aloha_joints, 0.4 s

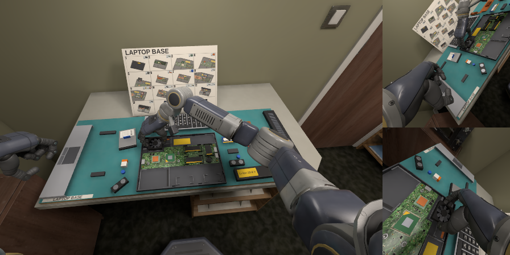R joints 4 63 -65 62 79 -69 -44, 508 104 889, 1 -1 -100, -1 100 -1, 51, tips 15 14 124, 24 80 125, 6 80 125, -10 42 56, -22 41 51. L joints 104 76 -66 118 97 -81 -13, 349 358 1040, 0 0 -100, -91 42 0, 13, tips 18 -27 107, 18 -67 108, 6 -44 74, -10 -40 66, -21 -39 60. Torso joints 571. Base. Camera 111 -5 1429, 65 -6 -76, -9 -100 0
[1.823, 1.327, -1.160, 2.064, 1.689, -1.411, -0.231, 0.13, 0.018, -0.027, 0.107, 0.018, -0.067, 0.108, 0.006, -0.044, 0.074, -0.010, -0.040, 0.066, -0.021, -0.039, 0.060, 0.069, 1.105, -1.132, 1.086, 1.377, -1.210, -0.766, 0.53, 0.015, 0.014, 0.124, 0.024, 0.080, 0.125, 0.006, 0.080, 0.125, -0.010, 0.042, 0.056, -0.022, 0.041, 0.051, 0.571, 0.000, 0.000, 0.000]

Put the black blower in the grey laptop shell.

[1.822, 1.327, -1.161, 2.064, 1.689, -1.410, -0.230, 0.14, 0.018, -0.027, 0.107, 0.018, -0.067, 0.108, 0.006, -0.044, 0.074, -0.010, -0.040, 0.066, -0.022, -0.039, 0.060, 0.068, 1.097, -1.133, 1.081, 1.373, -1.204, -0.772, 0.37, 0.016, 0.020, 0.124, 0.024, 0.077, 0.125, 0.006, 0.076, 0.125, -0.010, 0.042, 0.057, -0.021, 0.040, 0.052, 0.571, 0.000, 0.000, 0.000]
